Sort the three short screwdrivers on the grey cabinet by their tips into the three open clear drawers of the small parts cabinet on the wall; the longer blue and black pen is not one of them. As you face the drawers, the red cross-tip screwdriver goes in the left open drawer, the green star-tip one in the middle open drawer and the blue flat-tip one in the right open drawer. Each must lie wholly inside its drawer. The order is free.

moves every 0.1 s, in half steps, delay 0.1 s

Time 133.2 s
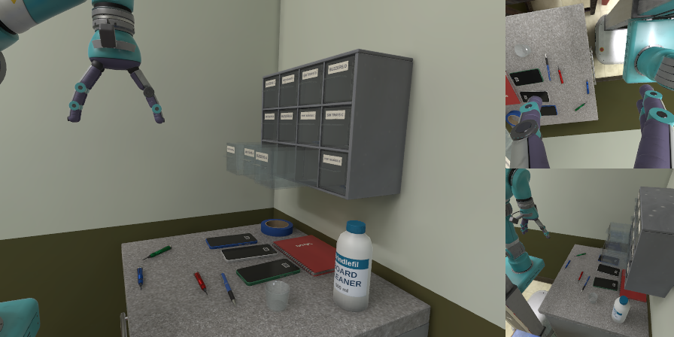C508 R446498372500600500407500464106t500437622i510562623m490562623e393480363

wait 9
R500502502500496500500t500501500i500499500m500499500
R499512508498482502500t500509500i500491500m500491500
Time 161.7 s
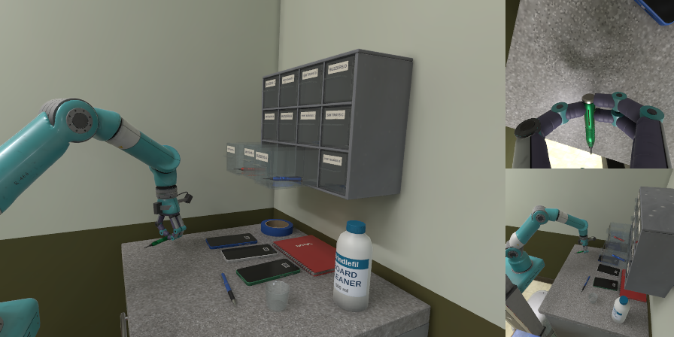C508 R442582456506600502583496444006t500489608i510510609m490510609e406501405

R545404493508520474500
R549400492510522472500
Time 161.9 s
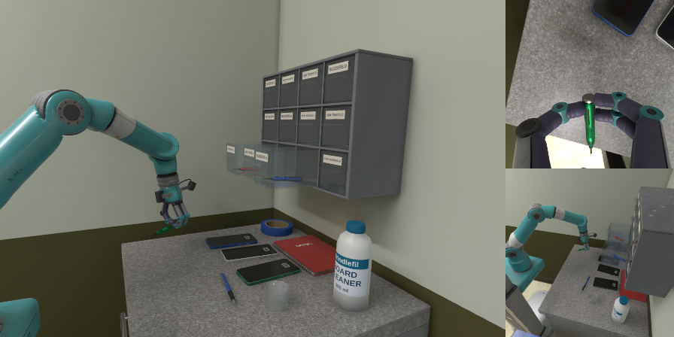C508 R448570455517598505577490437006t500489608i510510609m490510609e403495399

R551398492512522470500
R553400490514522470500
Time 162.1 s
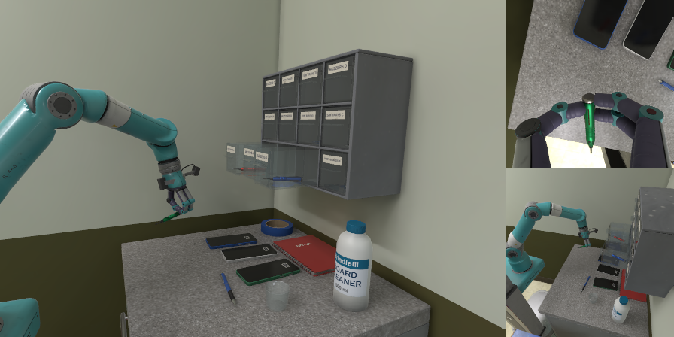C508 R453561454525596507572486432006t500489608i510510609m490510609e402494398

R553400490516520469500
R553400492515520467500
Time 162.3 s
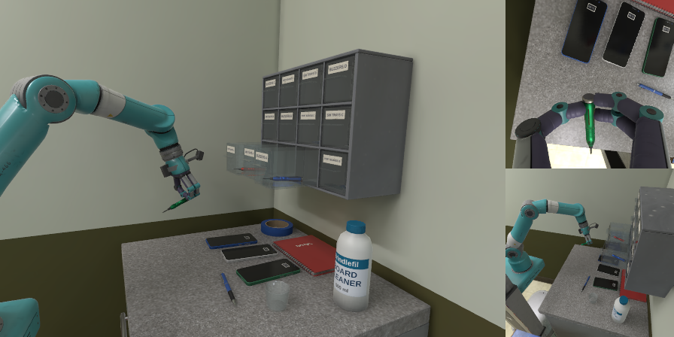C508 R459551453536593510565483426006t500489608i510510609m490510609e401491395

R553402492515518467500
R555402491515518467500
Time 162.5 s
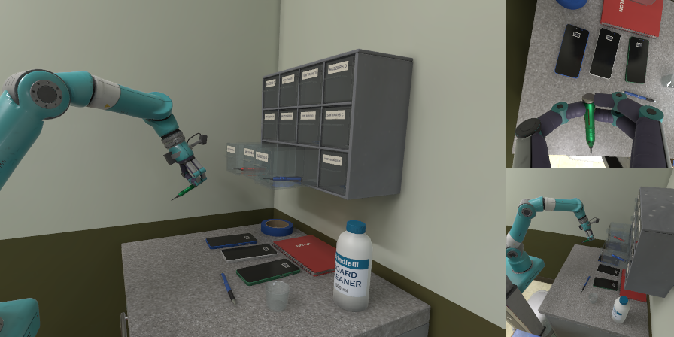C508 R464540452548587512557480420006t500489608i510510609m490510609e399489392

R557404489517518469500
R559404489517518467500
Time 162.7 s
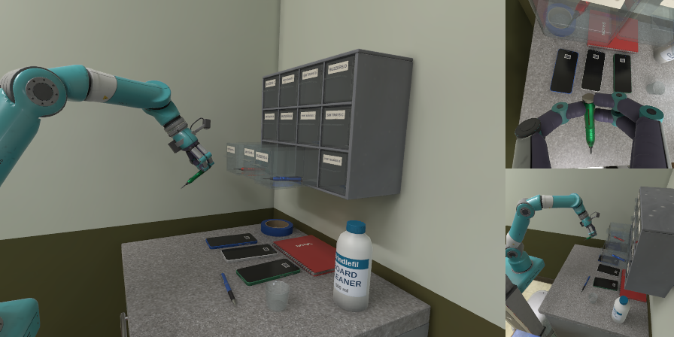C508 R471530452558580514549479416006t500489608i510510609m490510609e399488391

R559406491517516467500
R560408493517516467500
